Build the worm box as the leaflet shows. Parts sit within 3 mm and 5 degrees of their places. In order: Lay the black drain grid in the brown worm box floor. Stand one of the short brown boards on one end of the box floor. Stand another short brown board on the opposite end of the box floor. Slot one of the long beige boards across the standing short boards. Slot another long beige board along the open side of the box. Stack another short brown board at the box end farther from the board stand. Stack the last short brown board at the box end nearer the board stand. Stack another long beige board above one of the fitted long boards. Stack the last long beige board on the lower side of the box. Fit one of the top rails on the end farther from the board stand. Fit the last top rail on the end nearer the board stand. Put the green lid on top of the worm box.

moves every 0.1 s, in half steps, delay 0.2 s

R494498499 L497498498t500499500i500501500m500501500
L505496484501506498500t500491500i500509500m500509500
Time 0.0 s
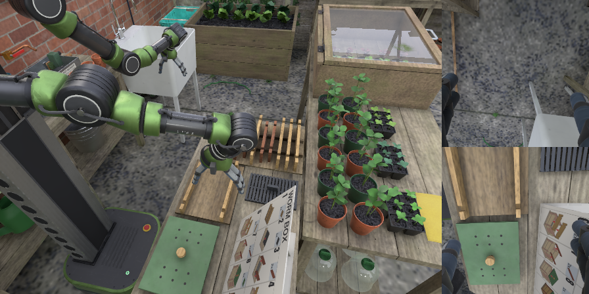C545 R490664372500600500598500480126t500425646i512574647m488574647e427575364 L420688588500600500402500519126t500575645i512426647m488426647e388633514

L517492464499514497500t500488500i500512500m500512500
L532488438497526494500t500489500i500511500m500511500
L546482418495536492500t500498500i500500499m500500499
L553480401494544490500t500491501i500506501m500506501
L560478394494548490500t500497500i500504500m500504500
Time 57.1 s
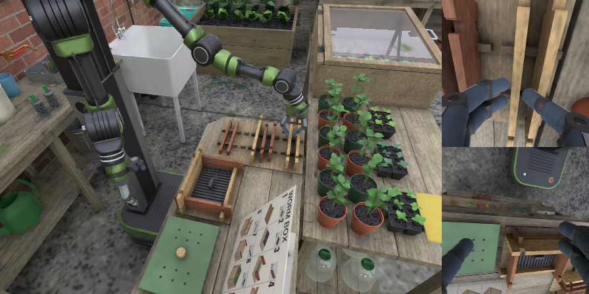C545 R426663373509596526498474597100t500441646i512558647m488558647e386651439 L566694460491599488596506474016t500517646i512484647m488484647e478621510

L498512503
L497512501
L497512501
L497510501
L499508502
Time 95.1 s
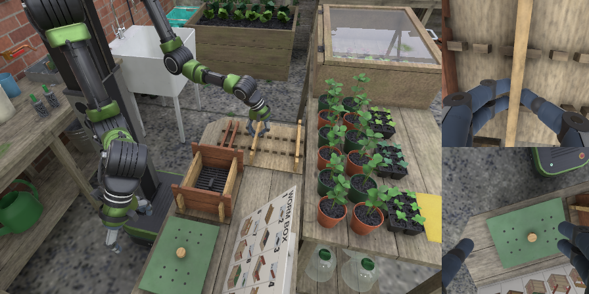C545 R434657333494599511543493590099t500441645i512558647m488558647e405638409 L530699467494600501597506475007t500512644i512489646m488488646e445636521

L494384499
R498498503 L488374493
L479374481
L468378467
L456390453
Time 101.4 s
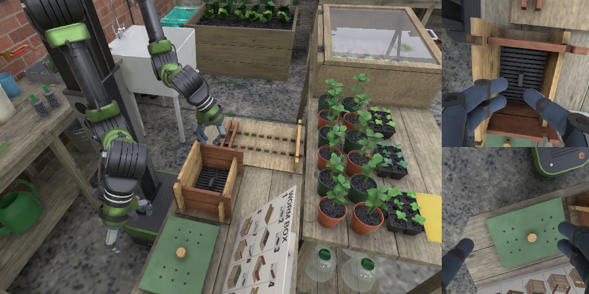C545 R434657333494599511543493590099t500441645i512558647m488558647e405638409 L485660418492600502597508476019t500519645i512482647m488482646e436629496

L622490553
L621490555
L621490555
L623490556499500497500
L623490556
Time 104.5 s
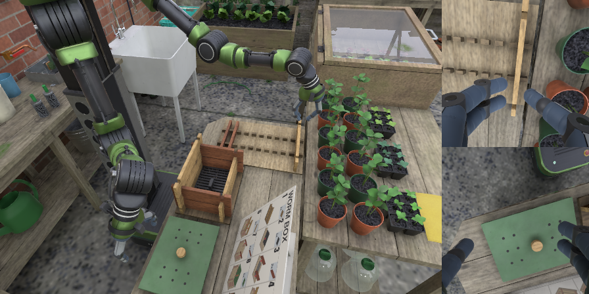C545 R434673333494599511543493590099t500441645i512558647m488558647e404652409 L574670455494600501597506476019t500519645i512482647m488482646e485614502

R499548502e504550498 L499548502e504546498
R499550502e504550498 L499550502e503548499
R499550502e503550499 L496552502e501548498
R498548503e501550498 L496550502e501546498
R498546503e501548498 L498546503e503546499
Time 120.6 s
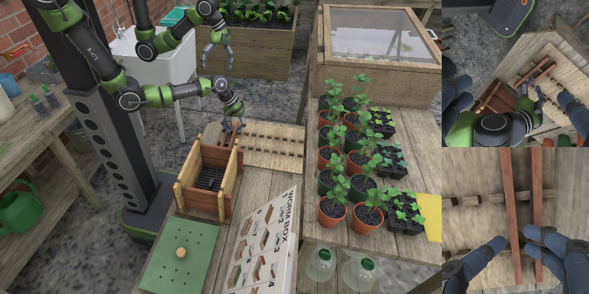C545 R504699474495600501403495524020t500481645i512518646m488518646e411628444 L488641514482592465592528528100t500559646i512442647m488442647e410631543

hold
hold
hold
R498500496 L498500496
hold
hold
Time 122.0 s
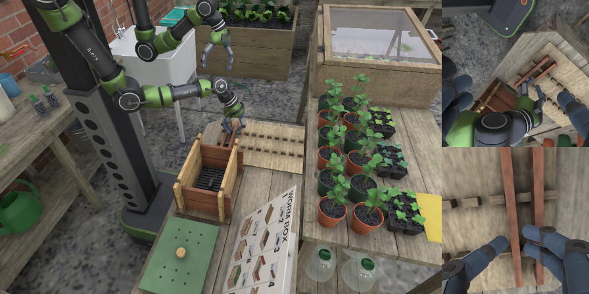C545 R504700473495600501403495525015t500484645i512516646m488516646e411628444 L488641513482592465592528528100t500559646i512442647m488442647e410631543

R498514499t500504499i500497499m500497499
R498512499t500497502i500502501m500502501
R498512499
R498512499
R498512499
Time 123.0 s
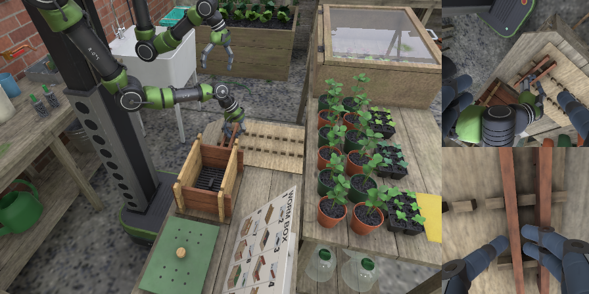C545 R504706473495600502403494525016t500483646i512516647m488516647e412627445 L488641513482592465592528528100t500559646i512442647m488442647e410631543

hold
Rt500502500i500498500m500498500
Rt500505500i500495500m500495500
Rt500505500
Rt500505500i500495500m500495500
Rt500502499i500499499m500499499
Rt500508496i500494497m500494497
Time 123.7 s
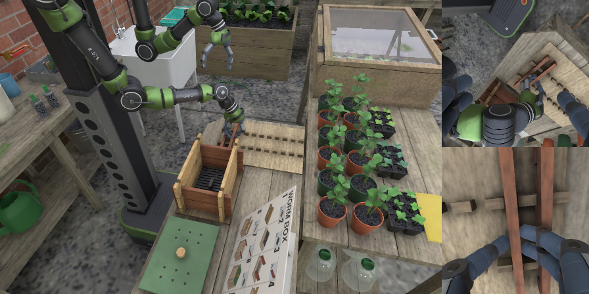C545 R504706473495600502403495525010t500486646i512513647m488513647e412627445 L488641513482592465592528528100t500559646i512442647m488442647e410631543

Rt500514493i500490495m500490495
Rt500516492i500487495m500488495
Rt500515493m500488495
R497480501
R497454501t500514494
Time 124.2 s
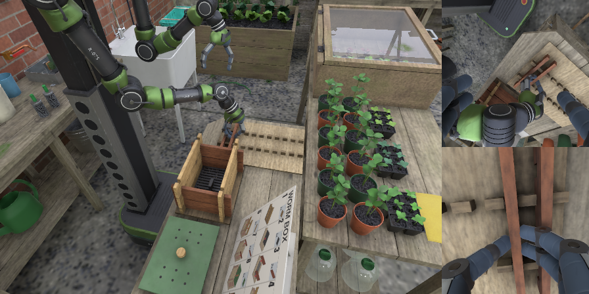C545 R504706473495600502403495525007t500488645i512512646m488512646e412627445 L488641513482592465592528528100t500559646i512442647m488442647e410631543

R497420498500502500500
R497394494500504500500
R492378482500510500500
R487374467500516500500
R480382444499528502500
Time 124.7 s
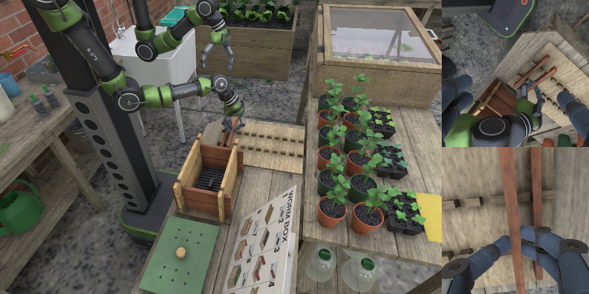C545 R504694473495600502403495526007t500488645i512512646m488512646e410628444 L488641513482592465592528528100t500559646i512442647m488442647e410631543

R472398421499540502500
R467416402499550502500
R464432388500556500500
R460446379499560502500
R458454375499562502500
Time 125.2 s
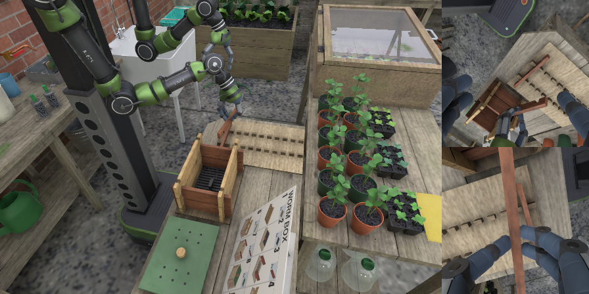C545 R500669460496600503412495547007t500488645i512512646m488512646e406629440 L488641513482592465592528528100t500559646i512442647m488442647e410631543

R457460372499564502500 L497498501
R457466372499564502500 L497498501
R458472371499564502500
R456478370499562502500
R456486370499562502500
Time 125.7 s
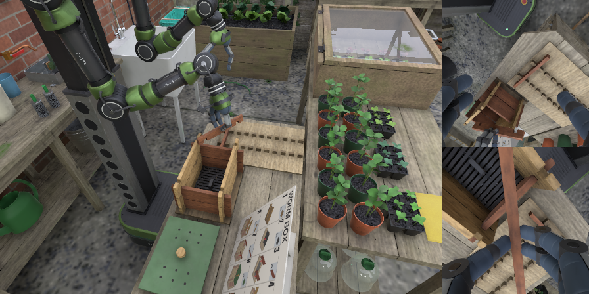C545 R491659432497600506444494582007t500488645i512512646m488512646e401630436 L488641513482592465592528528100t500559646i512442647m488442647e410631543

R454492369499560502500
R455502367499560502500
R455510367497558501500
R458518375497556501500
R460524383497552501500
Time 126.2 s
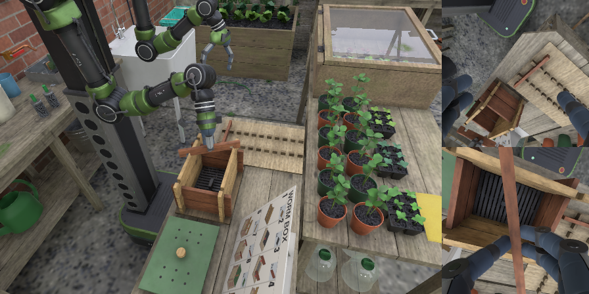C545 R482656403500600507488493599007t500488645i512512646m488512646e401630432 L488641513482592465592528528100t500559646i512442647m488442647e410631543

R469532410499540502500
R479538441500526500500
R488532472498512499500
R494518490
hold
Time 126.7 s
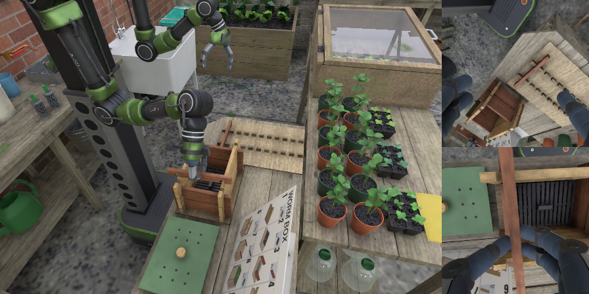C545 R474662380502600507523493597007t500488645i512512646m488512646e402630428 L488641513482592465592528528100t500559646i512442647m488442647e410631543

hold
hold
hold
R497502501
R497504501499502502500t500513494i500487494
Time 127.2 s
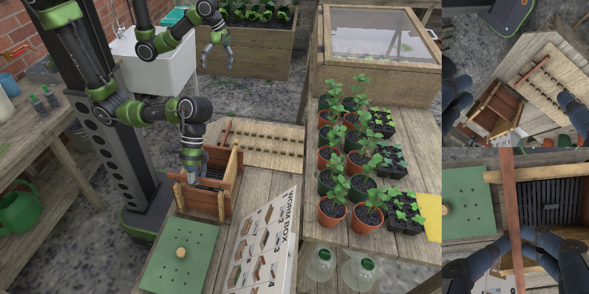C545 R474664378502600506525493597007t500488645i512512646m488512646e402630428 L488641513482592465592528528100t500559646i512442647m488442647e410631543

R499508502
R499508502
R499510502
R497510501
R497512501
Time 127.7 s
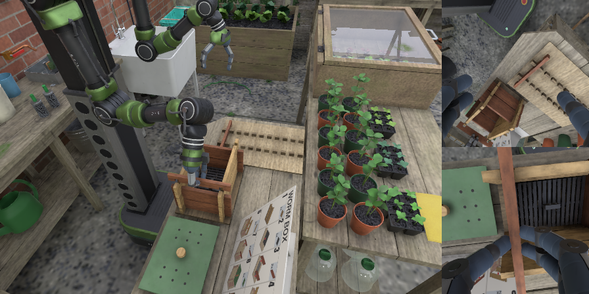C545 R474666378501600506525494597007t500488645i512511646m488512646e402630428 L488641513482592465592528528100t500559646i512442647m488442647e410631543

R497512501
R497512501501500498500
R500510500
R500510500
R499510502
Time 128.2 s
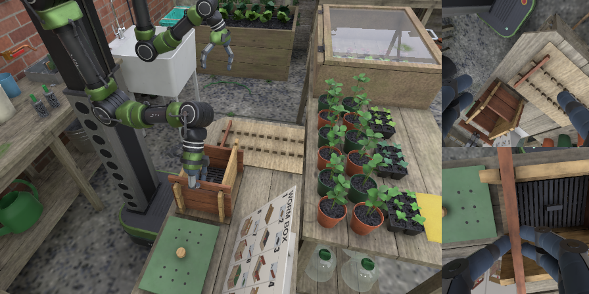C545 R474669378502600506525494596007t500488645i512511646m488512646e401630429 L488641513482592465592528528100t500559646i512442647m488442647e410631543

R497512501
R497512501
R497510501500500500500
R497510501
R499508502
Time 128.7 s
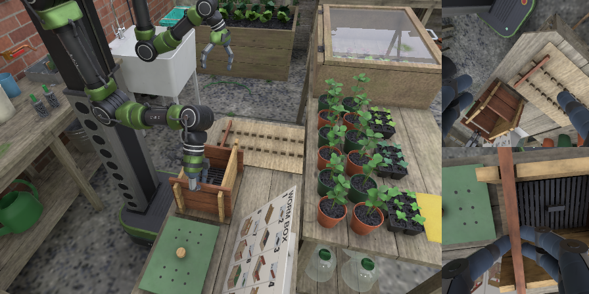C545 R474671378502600506525493596007t500488645i512511646m488512646e401630429 L488641513482592465592528528100t500559646i512442647m488442647e410631543

hold
hold
R497498501
hold
hold
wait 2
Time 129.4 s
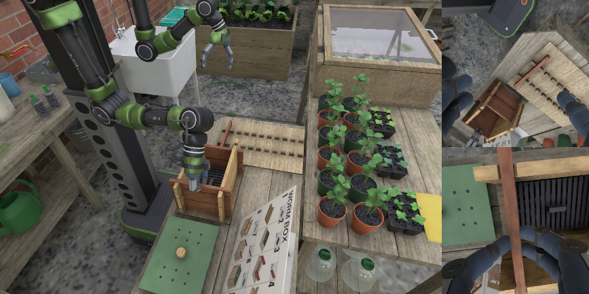C545 R474673378502600507525493596007t500488645i512511646m488512646e401630429 L488641513482592465592528528100t500559646i512442647m488442647e410631543

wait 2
Rt500509497i500491497m500492497
R499500502t500502499i500498499m500498499
Rt500499500i500501500m500501500
R498494503t500498500i500502500m500503500
R498472503t500497500i500504500m500504500
R498446511500496500500t500497500
R506428534499484497500
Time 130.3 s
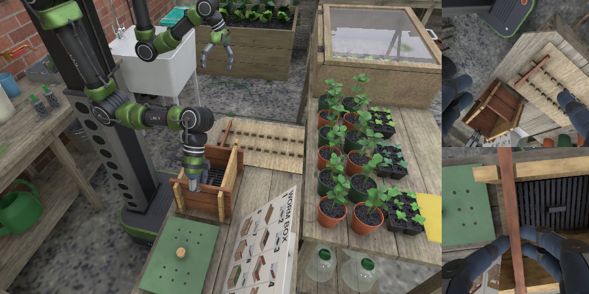C545 R474672379502600507525493596011t500485645i512513646m488514646e401630429 L488641513482592465592528528100t500559646i512442647m488442647e410631543

R514426564499470495500t500498500i500502500m500502500
R519446597500456493500t500498500i500502500
R523474618499446490500
R524500628502440489500
R526516629502438489500
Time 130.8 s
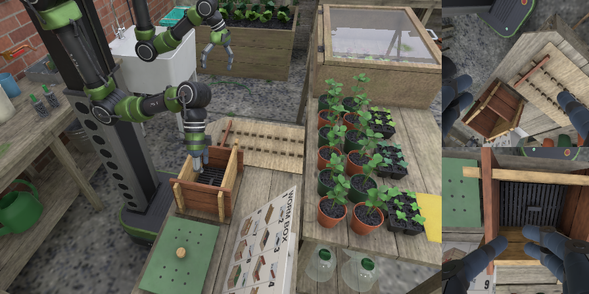C545 R477659391504600506505494600018t500482645i512517646m488517646e399630431 L488641513482592465592528528100t500559646i512442647m488442647e410631543

R526528629504438489500
R527536627504440489500
R526544625504442489500
R526550622506442490500
R524556621508442491500
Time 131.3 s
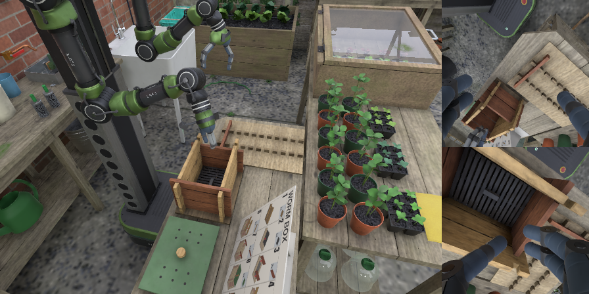C545 R483664420508599510459494591019t500481645i512518646m488518646e389631435 L488641513482592465592528528100t500559646i512442647m488442647e410631543

R523560618508444491500
R523568614508446491500
R523574611510448492500
R522578608509448493500
R521580605510450494500
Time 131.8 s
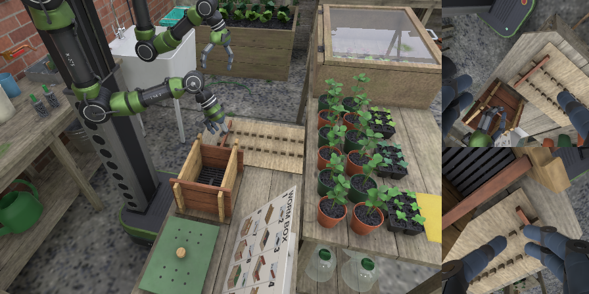C545 R489677447508598517424495564019t500481645i512518646m488518646e386631434 L488641513482592465592528528100t500559646i512442647m488442647e410631543

R521578598510454494500
R520574588509458496500
R516560572508466495500
R511546555506474497500
R505526531504486498500
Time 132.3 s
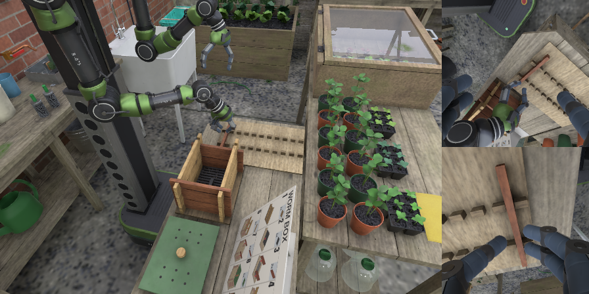C545 R494694470503597526405494532019t500481645i512518646m488518646e392631436 L488641513482592465592528528100t500559646i512442647m488442647e410631543

hold
R499502502
hold
hold
hold
hold
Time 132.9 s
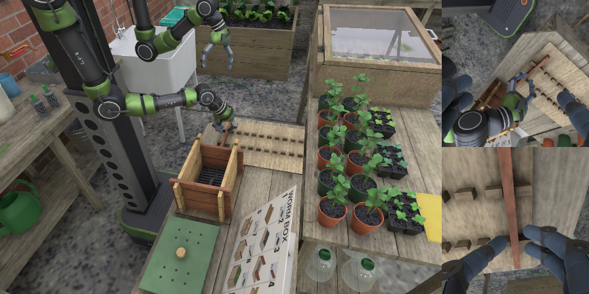C545 R495699475502596528403495524019t500481645i512518646m488518646e396631437 L488641513482592465592528528100t500559646i512442647m488442647e410631543

R498512499500498500500
R499526497
R499536497
R499538497501500498500
R498534499
R498528499
R497516501
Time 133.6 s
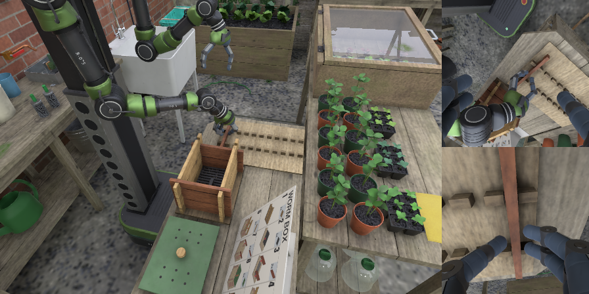C545 R495704475502596528403495523019t500481645i512518646m488518646e397630437 L488641513482592465592528528100t500559646i512442647m488442647e410631543

hold
hold
R498500499
hold
Rt500503500i500496500m500497500
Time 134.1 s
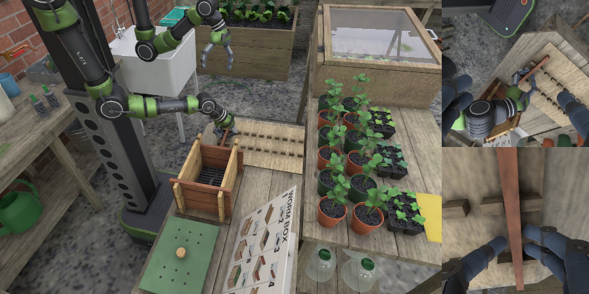C545 R495708475502596528403495523019t500481645i512518646m488518646e398630438 L488641513482592465592528528100t500559646i512442647m488442647e410631543

Rt500504500m500496500
Rt500504500i500496500
Rt500504500i500495500m500496500
Rt500504500i500495500m500496500
Rt500502500i500495500m500496500
Rt500501500i500499500m500499500
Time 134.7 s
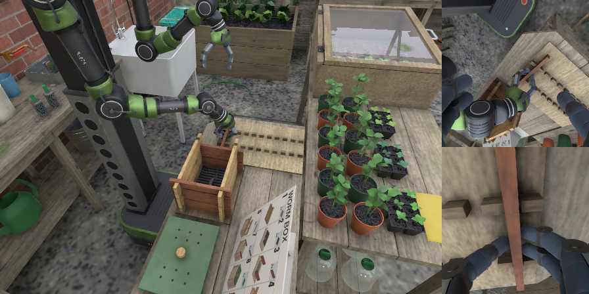C545 R495708475502596528403495523010t500486645i512513647m488513646e398630438 L488641513482592465592528528100t500559646i512442647m488442647e410631543

Rt500507497i500495498m500496498
Rt500513494i500491495m500492496
Rt500516492i500488494m500489495
R497494501t500515493
R497474501i500488495m500489496
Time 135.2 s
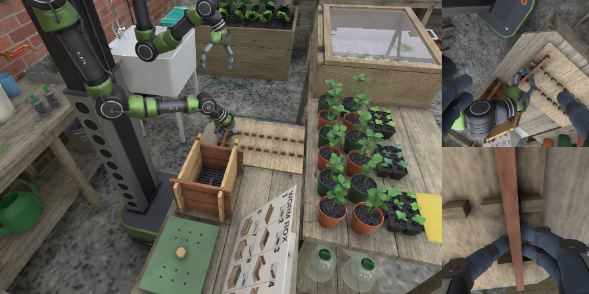C545 R495708475502596528403495523007t500487645i512512646m488512646e398630438 L488641513482592465592528528100t500559646i512442647m488442647e410631543

R498446499
R499414497500502500500
R500392493500508500500
R502380485500518500500
R501376475500530500500
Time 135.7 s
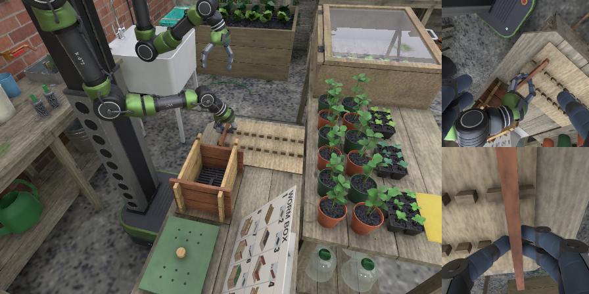C545 R495698475502596528403495524007t500488644i512512646m488512646e396631437 L488641513482592465592528528100t500559646i512442647m488442647e410631543

R503382463502544501500
R504392454501556503500
R503410448501562503500
R499426443499566502500
R493442440500566500500
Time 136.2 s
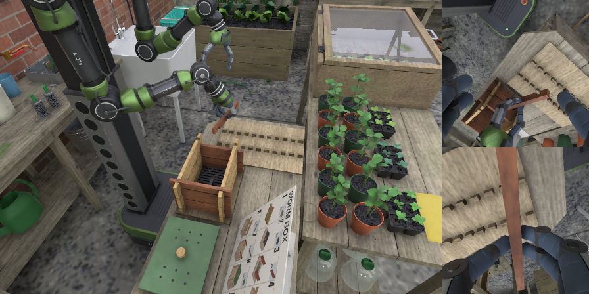C545 R496672467510596527414495552007t500488644i512512646m488512646e394631436 L488641513482592465592528528100t500559646i512442647m488442647e410631543

R488452437500566500500
R483464434500564500500
R480472432499564502500
R475480432499564502500m500488495
R475484432499564502500
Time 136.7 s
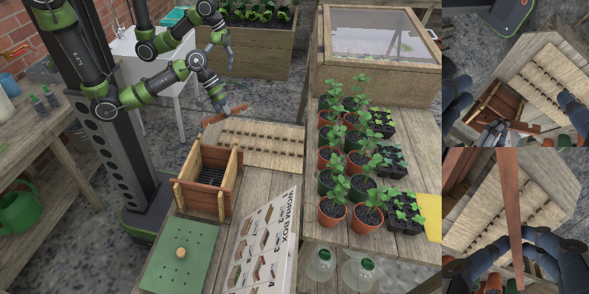C545 R495660453522596519451494587007t500488644i512512646m488512646e394631436 L488641513482592465592528528100t500559646i512442647m488442647e410631543

R472492433499564502500
R472498433500564500500
R471512434500560500500
R475526441500554500500
R480540456499540502500
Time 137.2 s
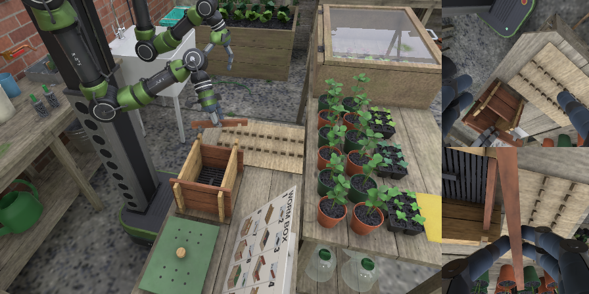C545 R490658437528596506499494600007t500488644i512512646m488512646e393631436 L488641513482592465592528528100t500559646i512442647m488442647e410631543

R486544473499526502500
R493532489
hold
hold
hold
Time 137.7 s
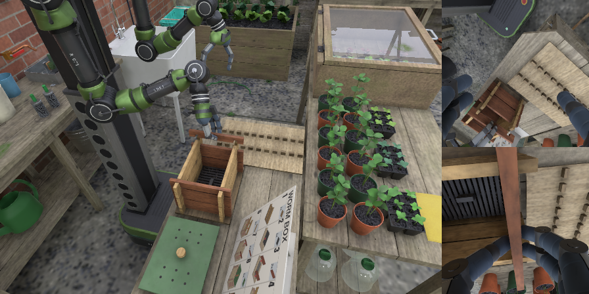C545 R486666429528596499523494597007t500488644i512512646m488512646e391631435 L488641513482592465592528528100t500559646i512442647m488442647e410631543

R497500501
R498502499501500498500
R498506499t500513495
R497508498
R497510498499500497500
R498510499
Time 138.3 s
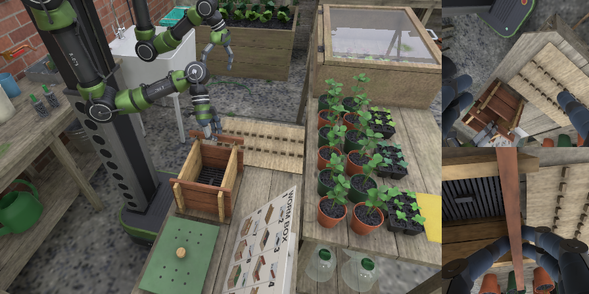C545 R487667429529596500523493597007t500488644i512511646m488512646e391631435 L488641513482592465592528528100t500559646i512442647m488442647e410631543

R498510499
R497510501500500500500
R497512501
R497512501
R498512499
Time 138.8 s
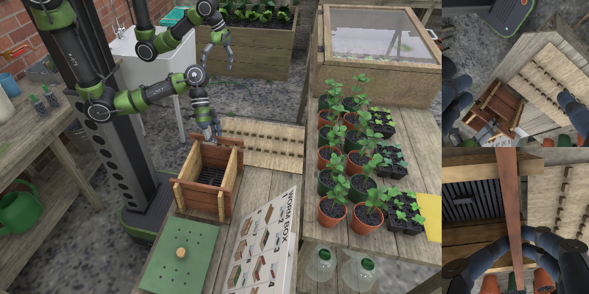C545 R486669429530596500523493597007t500488645i512511646m488512646e390631435 L488641513482592465592528528100t500559646i512442647m488442647e410631543

R498512499
R498512499
R497512501
R497510501
R497510501
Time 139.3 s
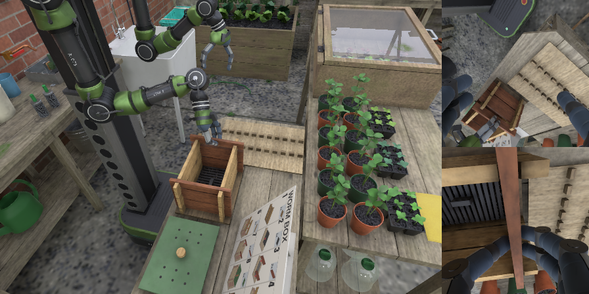C545 R487672429530596500523493597007t500488645i512512646m488512646e390631435 L488641513482592465592528528100t500559646i512442647m488442647e410631543

R497510501
R497508501
hold
hold
hold
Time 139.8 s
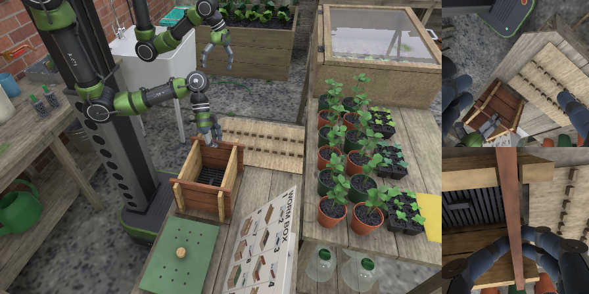C545 R486675429529596500523493597007t500488645i512511646m488512646e389631435 L488641513482592465592528528100t500559646i512442647m488442647e410631543

R498500499t500507498i500494498m500494498
Rt500501500i500499500m500499500
Rt500499500i500501500m500502500
Rt500497500i500503500m500503500
Rt500496500i500504500m500504500
Rm500503500
Ri500503500
Rt500498500m500502500
hold
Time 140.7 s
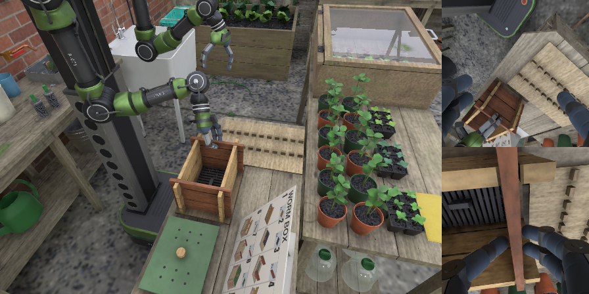C545 R487675429530596500523493597017t500483645i512516647m488516646e389631435 L488641513482592465592528528100t500559646i512442647m488442647e410631543

R497494501t500496500i500504500m500504500
R497472501t500489500i500511500m500511500
R498444499m500510500
R496414491500498500500
R491398476501496503500
R482406443501490505500
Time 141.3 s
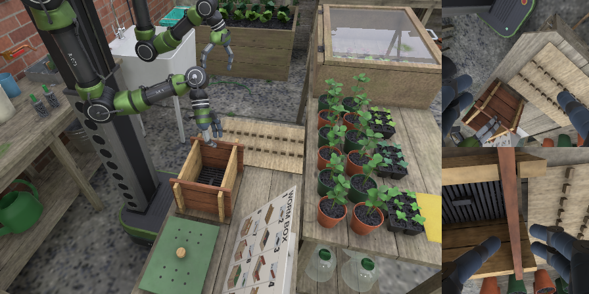C545 R486669429530596500523493597037t500473645i512526647m488526647e390631435 L488641513482592465592528528100t500559646i512442647m488442647e410631543

R473426412503482511500
R465458386502478513500
R460484374502476513500
R459504369500476512500
R459514369499476513500
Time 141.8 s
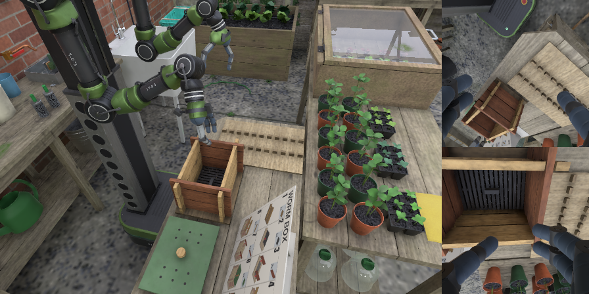C545 R482652412523597504512493599040t500471645i512528647m488528647e392631435 L488641513482592465592528528100t500559646i512442647m488442647e410631543

R460524372497478512500
R462532375497478512500
R460542379498480511500
R462548380497482510500
R462558383497482510500
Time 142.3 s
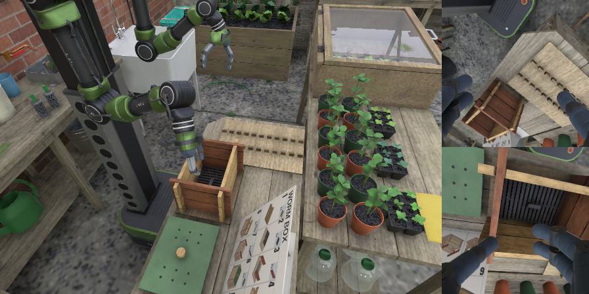C545 R473657383512599508495492600040t500471645i512528647m488528647e393631433 L488641513482592465592528528100t500559646i512442647m488442647e410631543

R462564387497484510500
R465572391495484509500
R467576395496486507500
R467582399496486507500
R468586405496486507500
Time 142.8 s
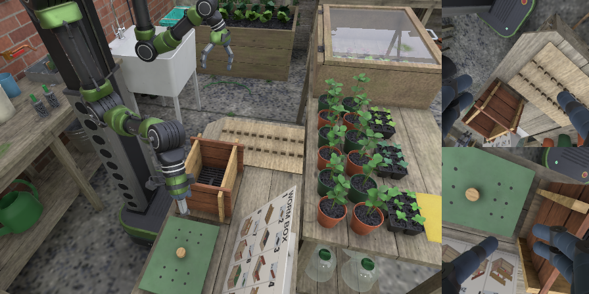C545 R464671357504600508482493598040t500471645i512528647m488528647e396630428 L488641513482592465592528528100t500559646i512442647m488442647e410631543

R472592421497488505500
R480594439496492502500
R488584465497496501500
R495568488497498501500
R499540502
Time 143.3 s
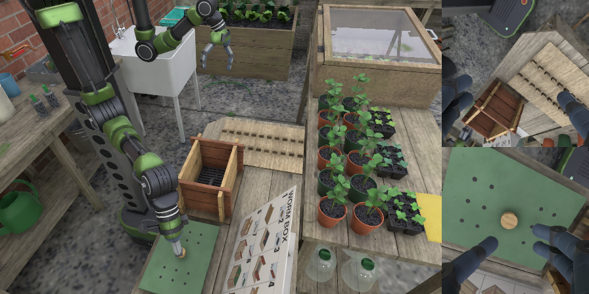C545 R458691338499600507474493596040t500471645i512528647m488528647e401629419 L488641513482592465592528528100t500559646i512442647m488442647e410631543

R500518504
hold
hold
hold
hold
R499510502
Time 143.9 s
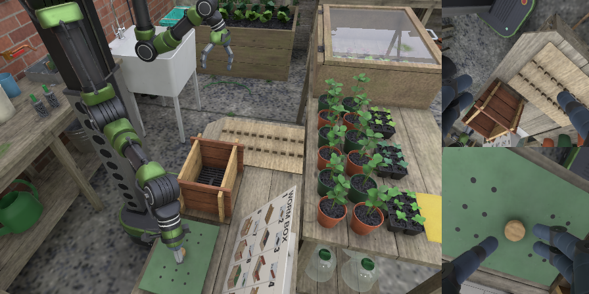C545 R458698337498600506473494596040t500471645i512528647m488528647e402628418 L487641513482592465592528528100t500559646i512442647m488442647e410631543

R500522504
R500530504
R499532502
R499528502
R497522501
R499512502
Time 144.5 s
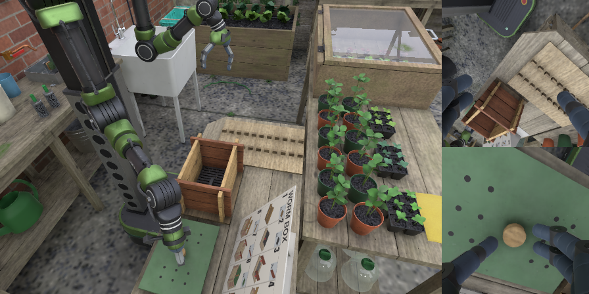C545 R458703337498600506473494596040t500471645i512528647m488528647e402628417 L488641513482592465592528528100t500559646i512442647m488442647e410631543

hold
hold
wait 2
Rt500504500i500496500m500496500
Rt500505500i500495500m500495500
Ri500495500m500495500
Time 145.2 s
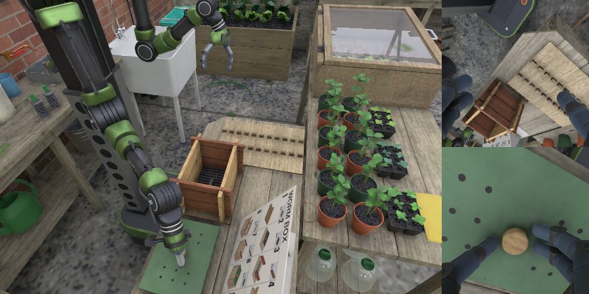C545 R458706337498600506473494596040t500471645i512528647m488528647e403628417 L488641513482592465592528528100t500559646i512442647m488442647e410631543

Rt500505500i500495500m500495500
Rt500505500i500495500m500495500
Ri500495500m500495500
Rt500499500i500495500m500495500
Ri500495500m500495500
